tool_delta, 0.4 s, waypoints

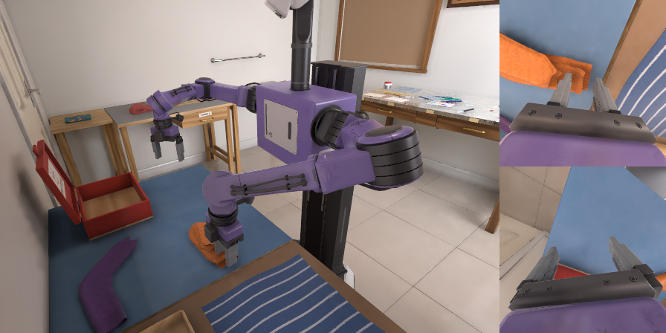R -332 435 982, 0 100 -1, 95 0 -32, 94. L -83 520 535, -4 100 6, 60 8 -79, 42. Base. Camera 547, -2 45 89, 100 4 0

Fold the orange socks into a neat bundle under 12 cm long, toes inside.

R500500500 L501497516503499500484 B500500500
